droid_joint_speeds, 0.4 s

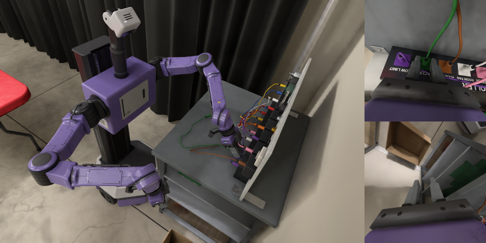R joints 106 67 81 101 -51 -94 16, 543 -296 831, 20 21 -96, -72 70 0, 27. L joints 115 20 63 79 -80 -69 86, 689 88 851, 62 3 -79, -5 100 0, 27. Torso joints 548. Base. Camera 762 -605 1674, -35 60 -72, 82 57 8

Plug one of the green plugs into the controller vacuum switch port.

[0.00, 0.00, 0.00, 0.00, 0.00, 0.00, 0.00, 0.71, 0.00, 0.00, 0.00, 0.00, 0.00, 0.00, 0.00, 0.71, 0.000, -0.001, 0.000, 0.001]
